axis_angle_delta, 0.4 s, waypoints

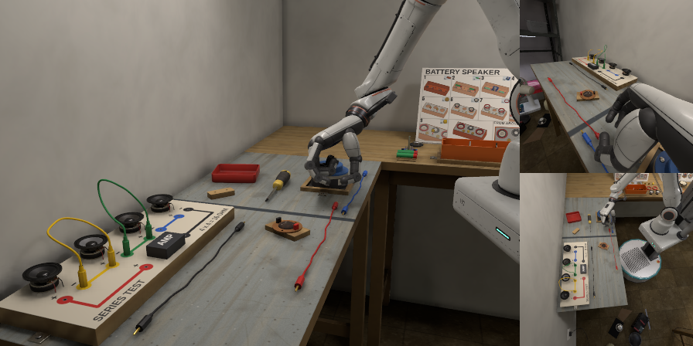R 416 -239 854, 1 48 -88, 98 16 11, 11, tips 24 43 155, 25 90 157, 9 62 105, -14 58 94, -31 55 84. Base. Camera 641 865 1232, -4 -96 -29, -100 4 -2

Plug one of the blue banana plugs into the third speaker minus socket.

position: -1.0 -0.6 -0.8; rotation: 0.58 0.70 -0.41 3.2; gripper: 1.2; index: 0.0 -0.1 0.0; middle: 0.0 0.0 0.0; ring: 0.0 0.0 -0.1; little: 0.0 0.0 0.0
